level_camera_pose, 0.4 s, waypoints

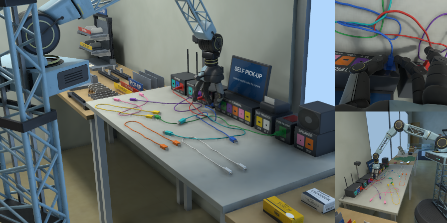R 183 648 1964, 4 100 6, -59 -3 81, 15, tips 0 -21 175, 30 95 176, 0 18 178, -30 95 176. Base. Camera 705, -1 33 94, 100 4 0
R546662741504600506441497581015t500500500i500500500m500500500r500500500 B500500500

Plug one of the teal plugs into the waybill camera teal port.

R545662741504600506441497581020t500498500i500502499m500503499r500503499
